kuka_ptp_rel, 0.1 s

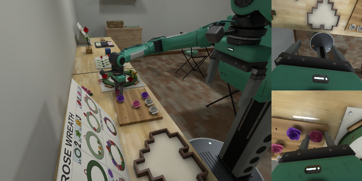R joints 63 47 -69 88 72 -90 18, 640 -319 40, 1 0 -100, 34 -94 0, 54. L joints 106 52 -80 128 -68 101 -100, 409 199 326, 0 0 -100, 0 -100 0, 110. Torso joints 578. Camera 715 477 520, -19 -84 -51, -98 22 1

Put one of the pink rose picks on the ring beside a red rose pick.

R: PTP_REL {A1 -0.04, A2 0.06, A3 0.01, A4 0.04, A5 0.03, A6 -0.01, A7 -0.04}
R: GRIP(34.5)
